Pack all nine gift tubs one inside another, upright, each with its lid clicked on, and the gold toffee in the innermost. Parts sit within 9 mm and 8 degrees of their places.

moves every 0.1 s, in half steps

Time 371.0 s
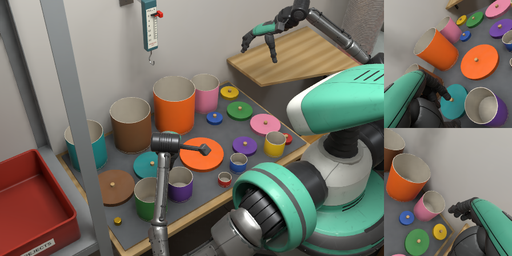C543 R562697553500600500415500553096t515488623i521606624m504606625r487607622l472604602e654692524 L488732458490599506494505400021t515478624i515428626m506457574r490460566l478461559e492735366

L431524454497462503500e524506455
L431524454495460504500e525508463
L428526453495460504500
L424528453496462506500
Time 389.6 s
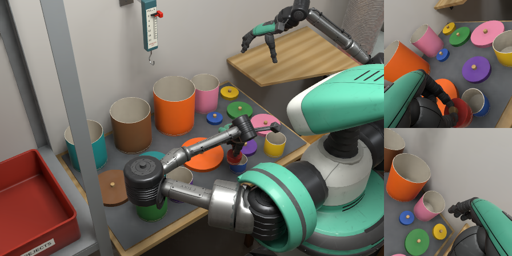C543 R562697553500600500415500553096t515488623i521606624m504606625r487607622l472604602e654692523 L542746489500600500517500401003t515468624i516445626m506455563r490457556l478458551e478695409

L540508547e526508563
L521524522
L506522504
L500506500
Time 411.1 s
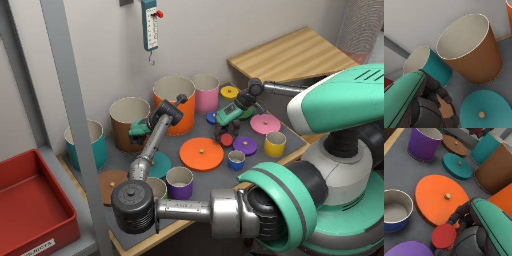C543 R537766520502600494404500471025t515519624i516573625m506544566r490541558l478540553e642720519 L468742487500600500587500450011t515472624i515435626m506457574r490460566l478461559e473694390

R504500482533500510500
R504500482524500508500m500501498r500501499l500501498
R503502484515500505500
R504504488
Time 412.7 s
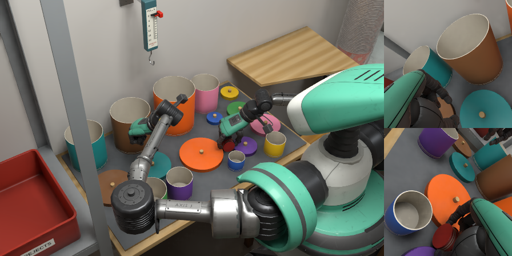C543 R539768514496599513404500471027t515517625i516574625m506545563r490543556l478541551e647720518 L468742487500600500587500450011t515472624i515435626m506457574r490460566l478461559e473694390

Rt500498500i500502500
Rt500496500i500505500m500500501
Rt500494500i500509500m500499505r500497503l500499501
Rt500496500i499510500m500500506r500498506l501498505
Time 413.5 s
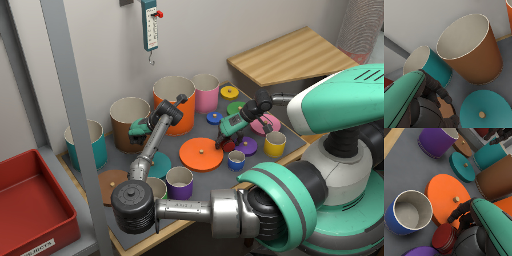C543 R539767514496599513404500471039t515511625i514586625m506544572r490540562l479539557e647720518 L468742487500600500587500450011t515472624i515435626m506457574r490460566l478461559e473694390

R499468503493500498500i500498500m500500502r500500502l500500502
R498472507483498493500i501496500r500500502
R496476514473498490500r500500502
R493476522469498490500r500500502
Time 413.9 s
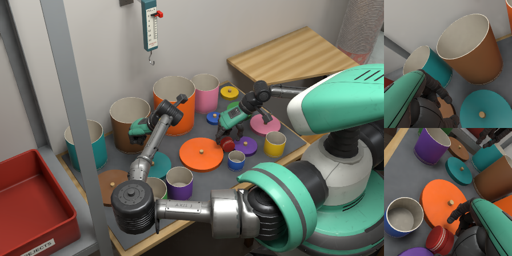C543 R539761515499600503404500470037t515511625i515583625m506544574r490540565l478539559e645719519 L468742487500600500587500450011t515472624i515435626m506457574r490460566l478461559e473694390

R492482524467498490500
R490488527467498490500
R490496531466500489500
R490502531466500489500
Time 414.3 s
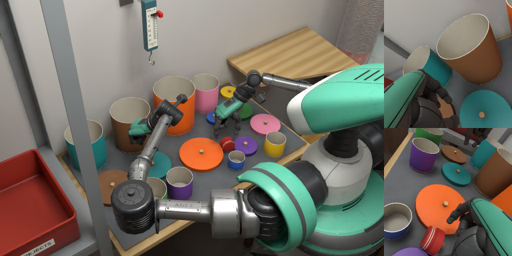C543 R537759520507597479405500469037t515511625i515582625m506544574r490540566l479539559e637719520 L468742487500600500587500450011t515472624i515435626m506457574r490460566l478461559e473694390

R491508529466498489500
R490512527466498489500i500498500
R493514522469498490500t500506500i500493500
R495518517471500489500t500511500i500488500
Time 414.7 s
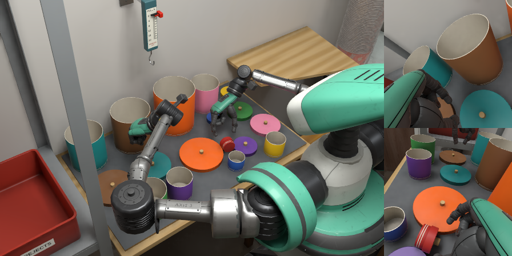C543 R536761525514588456405499468035t515512625i515580625m506544574r490540566l479539559e625720519 L468742487500600500587500450011t515472624i515435626m506457574r490460566l478461559e473694390

R497516510478500491500t500511500i500488500
R498512505483500493500t500510500i500489500
Rt500508500i500495500
R502502499497500499500t500504500i500496500
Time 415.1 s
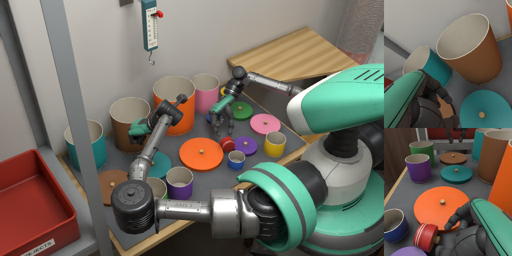C543 R535763526519581444405500468016t515525625i515567625m506544574r490540566l479539559e618720517 L468742487500600500587500450011t515472624i515435626m506457574r490460566l478461559e473694390

Rt500500499i500499500
Rt500504499i500494499m500500499r500500499
Rt500502500i500499500m499500500r500500501
Rt500506499i500495499m500500499r500500499
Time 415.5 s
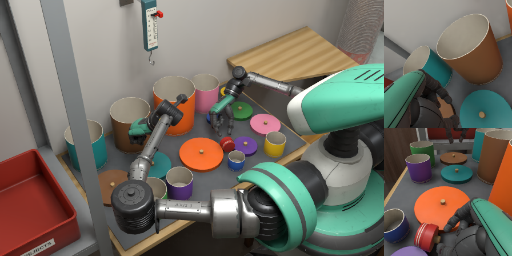C543 R536763526519581444405500468010t515528624i516563625m506544574r490540566l479539559e618721518 L468742487500600500587500450011t515472624i515435626m506457574r490460566l478461559e473694390

Rt500500501i500502500m500500501r500500501
Rt500499500i499502500
hold
R501506496
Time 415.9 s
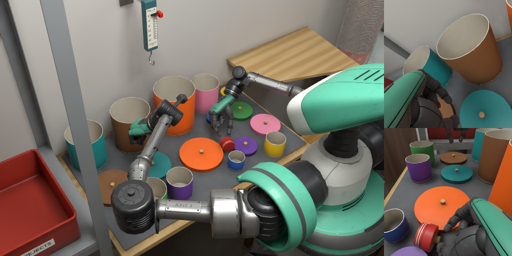C543 R535763526519581445405500468011t515529624i515564625m506544575r490540566l479539559e618721518 L468742487500600500587500450011t515472624i515435626m506457574r490460566l478461559e473694390

R503514490e507502502
R504518486
R504516488
R504516488
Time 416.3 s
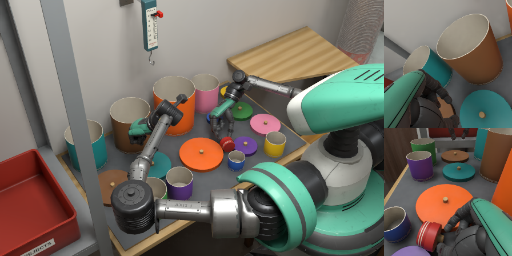C543 R536766523519581445405500468011t515528624i515565625m506544575r490540566l479539559e620722517 L468742487500600500587500450011t515472624i515435626m506457574r490460566l478461559e473694390

R506512492
R502508495
hold
hold
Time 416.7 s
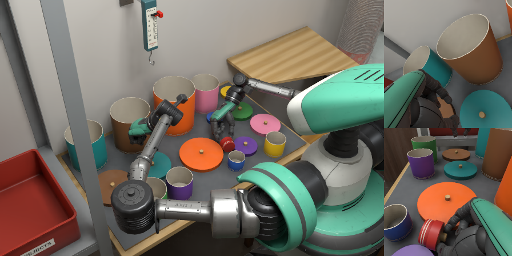C543 R536768522519581445405500468011t515528624i515565625m506544575r490540566l479539559e621723517 L468742487500600500587500450011t515472624i515435626m506457574r490460566l478461559e473694390

Rt500501500i500499500
Rt500505500i500496500
hold
Rt500504500i501496500
Rt500504500i501496500
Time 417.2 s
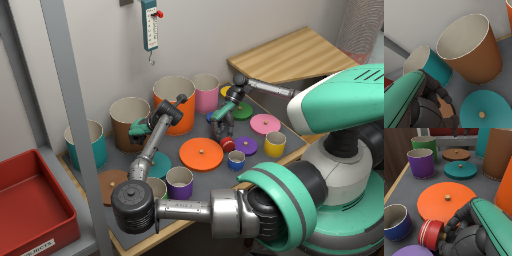C543 R536768522519581445405500468005t515533624i516560625m506544575r490540566l479539559e621723517 L468742487500600500587500450011t515472624i515435626m506457574r490460566l478461559e473694390

Rt500504500i500496500
Rt500499500i500496500
Rt500503499i500497499m500500499r500500499
Rt501506498i501495498m500500497r500500497l500500498
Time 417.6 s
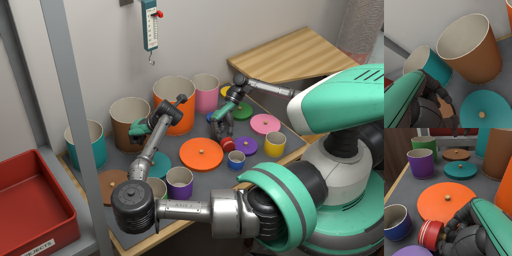C543 R536768522519581445405500468003t515533624i516558625m506544574r490540566l479539559e621723517 L468742487500600500587500450011t515472624i515435626m506457574r490460566l478461559e473694390

R502496499503500501500i501497498l501500497
R501492497505500502500t501508498i501495498m500500497r500500497
R501488497507500502500m500500497r500500497l501501498
R503488497507500502500t500506499m500500497r500500497l500500498
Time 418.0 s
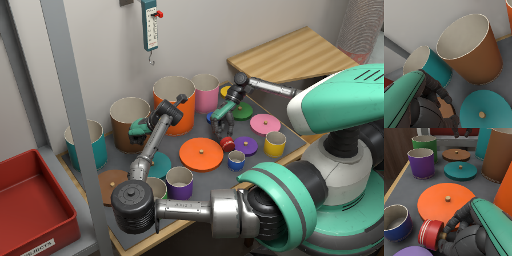C543 R537767522518583448405500468002t515534624i516559625m506544570r490540562l479540556e623722518 L468742487500600500587500450011t515472624i515435626m506457574r490460566l478461559e473694390

R503488497508500504500m500500497l500500498
R501488496508500504500
R501486496510500503500m500500497r500501498l500501499
R501486497510500503500
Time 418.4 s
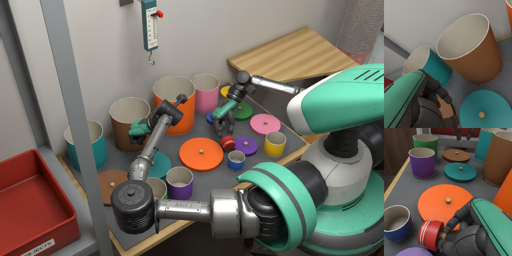C543 R537764521516587453405500468002t515534624i516559625m507544567r490541560l479540554e626722518 L468742487500600500587500450011t515472624i515435626m506457574r490460566l478461559e473694390

R501486496508500504500
R502486495508500504500
R502486495510500503500
R502486495510500503500
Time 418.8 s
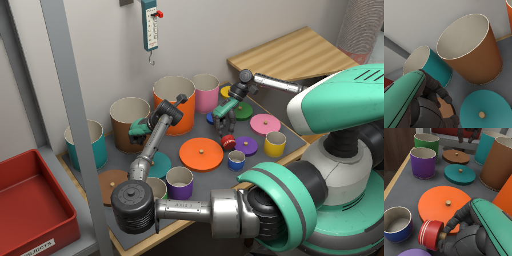C543 R537762521514590459405500468002t515534624i516559625m507544566r491541559l479540554e629721519 L468742487500600500587500450011t515472624i515435626m506457574r490460566l478461559e473694390

R502486495510500503500
R502486493510500503500
R502484493512500504500
R504484492512500504500
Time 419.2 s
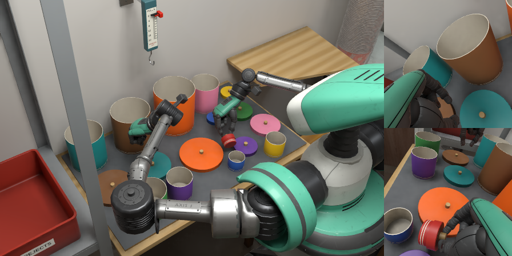C543 R537759520511593466405500468002t515534624i516559625m507544566r491541559l479540554e632720520 L468742487500600500587500450011t515472624i515435626m506457574r490460566l478461559e473694390

R505484490512500504500
R504482488515500505500
R505480485515500505500
R507478483517500507500
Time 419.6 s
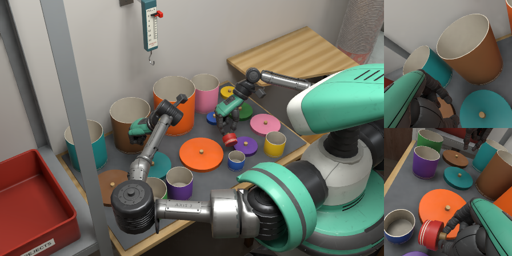C543 R538755517508597476405500468002t515534624i516559625m507544566r491541559l479540554e637718520 L468742487500600500587500450011t515472624i515435626m506457574r490460566l478461559e473694390

R506478481519498506500e525484506
R507480478520500508500e525482506
R508482476520500508500
R510482473522500507500
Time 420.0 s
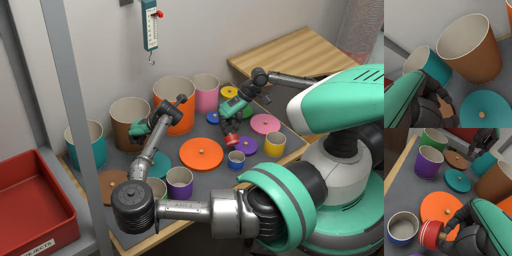C543 R540752513503600491405499468002t515534625i516559625m507544566r491541559l479540554e642715521 L468742487500600500587500450011t515472624i515435626m506457574r490460566l478461559e473694390

R511482466519500506500
R516482456515500505500
R519486445
R521490440
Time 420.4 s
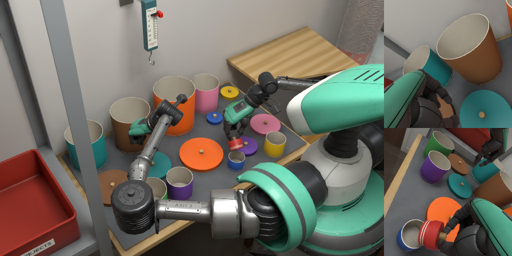C543 R543749504499600500405499468002t515534625i516559625m507544566r491541559l479540554e647714521 L468742487500600500587500450011t515472624i515435626m506457574r490460566l478461559e473694390

R519496445
R516500454
R509502471
hold
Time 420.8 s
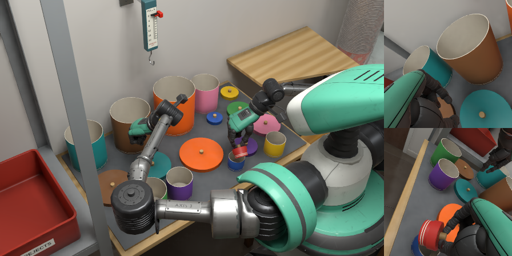C543 R545749496500600500405500468002t515534625i516559625m507544566r491541559l479540554e649714520 L468742487500600500587500450011t515472624i515435626m506457574r490460566l478461559e473694390

hold
hold
R496498514507500502500
R492498531514500504500
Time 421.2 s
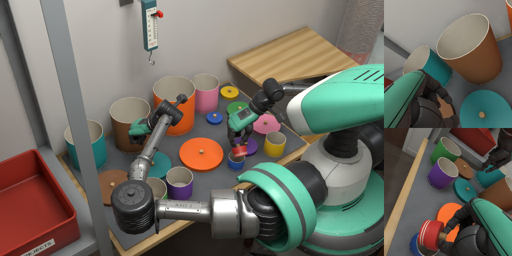C543 R545748498499600503405500468002t515534625i516559625m507544566r491541559l479540554e649714520 L468742487500600500587500450011t515472624i515435626m506457574r490460566l478461559e473694390

R488498549519498506500
R485500560524498508500
R483500565527500510500
R483504565527500510500
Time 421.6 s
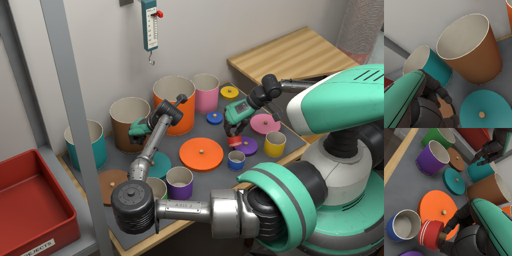C543 R541748511493598519405500467002t515534625i516559625m507544566r491541559l479540554e649713521 L468742487500600500587500450011t515472624i515435626m506457574r490460566l478461559e473694390

R483508561527498512500
R487512558529498511500t501506498i500495499r499501500
R488516551529500509500
R489522546527500510500
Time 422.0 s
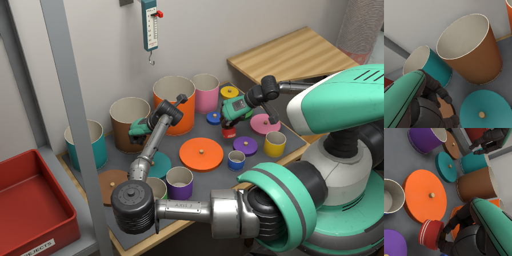C543 R538751523487591538406500467002t515535624i516560626m507544566r490542559l478541554e650714520 L468742487500600500587500450011t515472624i515435626m506457574r490460566l478461559e473694390

R489528540527500512500
R492532532527500512500
R497536520522498509500e508510493
R498538511517498507500
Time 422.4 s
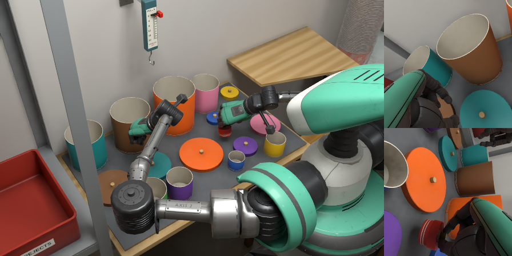C543 R536758530480583553406500466002t515535624i516560626m507544566r490542559l478541554e652716519 L468742487500600500587500450011t515472624i515435626m506457574r490460566l478461559e473694390

R499536504
R500530500
R502520495
R503514490
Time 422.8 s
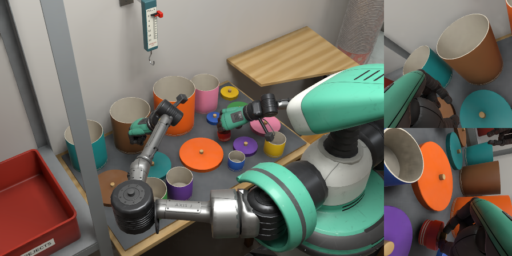C543 R536763530479581555406499466002t515535624i516559626m507544566r490542559l478541554e652719518 L468742487500600500587500450011t515472624i515435626m506457574r490460566l478461559e473694390

R505510485
R505512485
R504510492492500496500
R500506500483500493500
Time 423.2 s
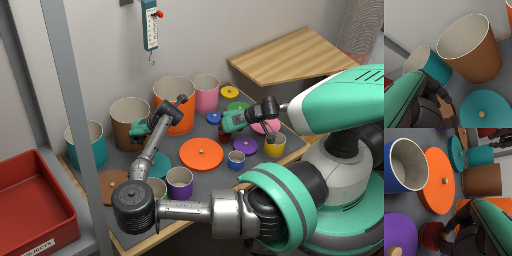C543 R537764528480582553406499466002t515534624i516559625m507544566r490542559l478541554e653719517 L469742486500600500587500450011t515472624i515435626m506457574r490460566l478461559e473694390

R499504504475500490500
R499504504470500487500
R499504504467500486500
R499506504467500486500
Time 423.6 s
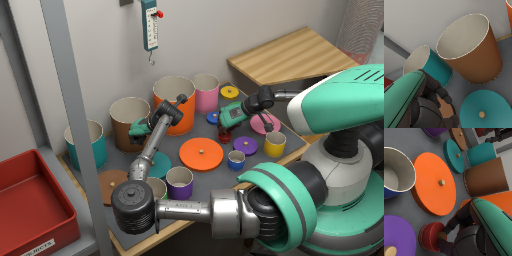C543 R537764528487593535406499466002t515535624i516559625m507544566r490542559l478541554e650717519 L468742487500600500587500450011t515472624i515435626m506457574r490460566l478461559e473694390

R499506504467500486500
R499506504467500486500
R499506504467500486500
R499506503468500488500
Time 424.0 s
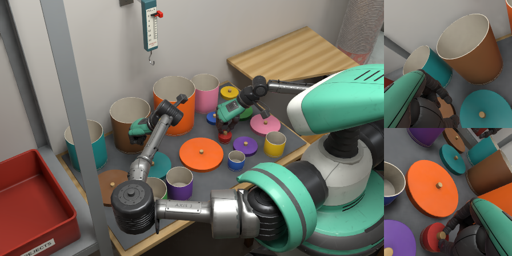C543 R537764529495599514406500466001t515535624i516559625m507544566r490542559l478541554e645716520 L468742487500600500587500450011t515472624i515435626m506457574r490460566l478461559e473694390

R501506502471500489500
R500506500476500492500
R500506500485498495500
R501506497494498496500
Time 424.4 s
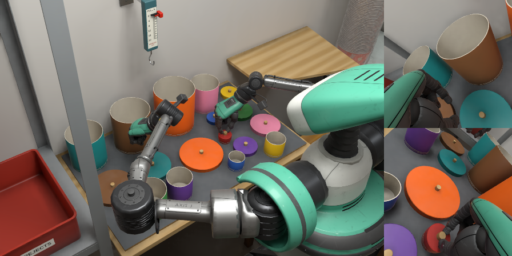C543 R537764529499600500406499466001t515535624i516558625m507544566r490542559l478541554e640717521 L468742487500600500587500450011t515472624i515435626m506457574r490460566l478461559e473694390

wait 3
Rt501504499i501497499
Rt500501500i500499500
Rt500499500i500501500
Rt500498500i500502500
Rt500498500i500503500
Rt500497500i499504500
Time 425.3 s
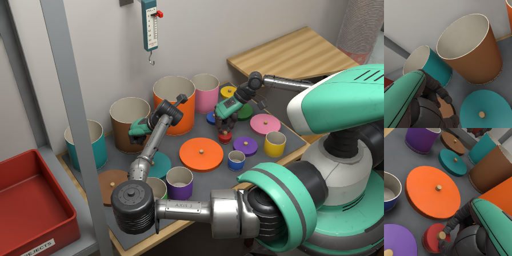C543 R537764529499600500406500466003t515534624i516559625m507544566r490542559l478541554e640717521 L468742487500600500587500450011t515472624i515435626m506457574r490460566l478461559e473694390

Rt500496500
Ri499505501
Rt500496501
R504506492t500496501i499505501
R505508490t500500501i499502501m500499508r500498507l500499506
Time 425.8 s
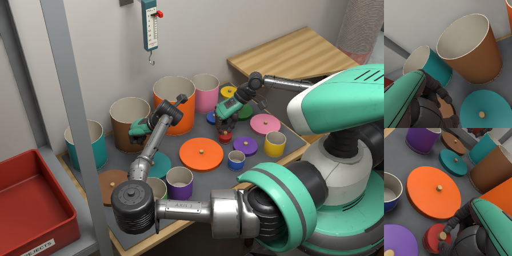C543 R537764528499600501406499466006t514531624i516561625m507544566r490542559l478540554e640717521 L468742487500600500587500450011t515472624i515435626m506457574r490460566l478461559e473694390

Rt501503501i500499501
Ri500498501
Rt501505500i500496500
R502510495t502507500i501494500
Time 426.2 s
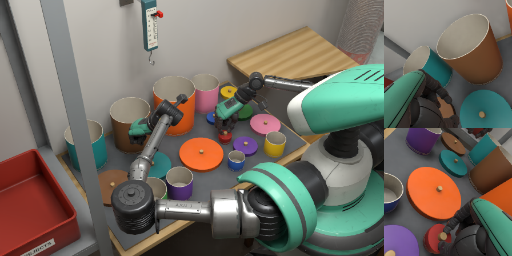C543 R537764528499600501406499466004t514533625i515560626m507543574r490540566l478539560e641717521 L468742487500600500587500450011t515472624i515435626m506457574r490460566l478461559e473694390

Ri501494500
Rt501502499i501493499
Rt501507498i501493498
Rt502513496i502488496m500500498r500501498l501500498
Rt503519494i503483493m500500497r500500497
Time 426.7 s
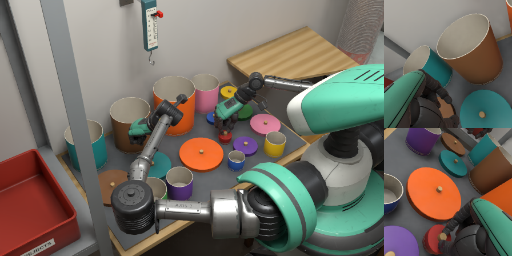C543 R537764528499600501406499466001t514535625i516558626m507543573r490540565l479540559e641717521 L468742487500600500587500450011t515472624i515435626m506457574r490460566l478461559e473694390

R505508496m500500497l501500497
R503494497i503483494m500500497r500500497
R502476495499500498500t503518494m500500497r500500497l501500498
R502446493m500500497r500500497l501500498e503476509
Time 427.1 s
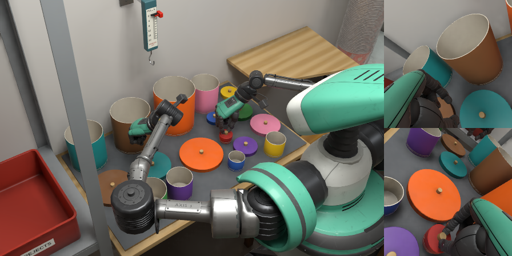C543 R537761527500600500406500466000t514536625i516557626m507543569r490540562l479540556e641716521 L468742487500600500587500450011t515472624i515435626m506457574r490460566l478461559e473694390

R505426483t502513496i502487496m500500497r500500497l500500498e506468511
R511428458t501509497i501491497m500500497l500500498
R518442430m500500497r500501498l500500498
R523462409t502511497i502489496r500501498l500501498
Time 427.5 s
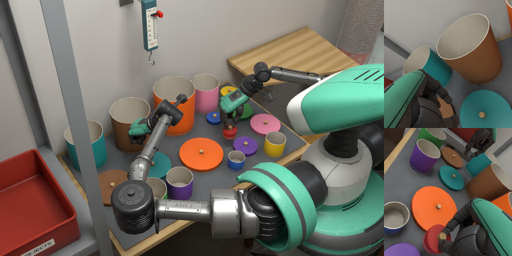C543 R540747517500600501406500466000t514535625i516557626m507543566r490540559l479540554e644711522 L468742487500600500587500450011t515472624i515435626m506457574r490460566l478461559e473694390

R524478400t502513496i502488496m500501498
R525492402t502515495i502487495m500501498r500501498l500501498
R521500414t502516495i502486495
R515514442t502518494i503484494r500501499l500501499
